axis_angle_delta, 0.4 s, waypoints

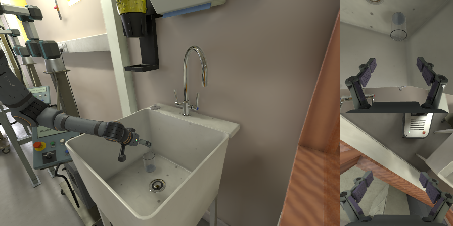R 307 -303 1218, 0 0 -100, 0 100 0, 106. L 378 496 778, 15 68 -72, -98 18 -3, 95. Camera 631 -144 1227, -13 91 -40, 99 12 -6

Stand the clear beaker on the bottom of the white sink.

done
